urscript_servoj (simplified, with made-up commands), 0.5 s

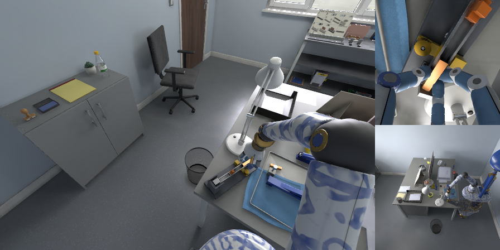R joints -10 38 9 103 -2 35 -44, 524 165 69, 6 10 -99, 45 89 12, 12, tips 0 -18 147, 9 7 146, -10 7 146. Torso joints 478. Base. Head 31 46. Camera 9 193 764, 59 36 -72, 52 -85 0
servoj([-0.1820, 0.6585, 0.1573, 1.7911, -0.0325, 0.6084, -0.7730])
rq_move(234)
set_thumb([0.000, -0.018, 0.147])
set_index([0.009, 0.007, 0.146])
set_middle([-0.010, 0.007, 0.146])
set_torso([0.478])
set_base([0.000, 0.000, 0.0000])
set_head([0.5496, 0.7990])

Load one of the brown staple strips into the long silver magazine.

servoj([-0.3180, 0.7244, 0.0678, 1.6490, -0.1168, 0.7993, -0.6496])
rq_move(255)
set_thumb([0.000, -0.014, 0.145])
set_index([0.008, 0.003, 0.145])
set_middle([-0.010, 0.005, 0.145])
set_base([0.000, 0.000, 0.0002])
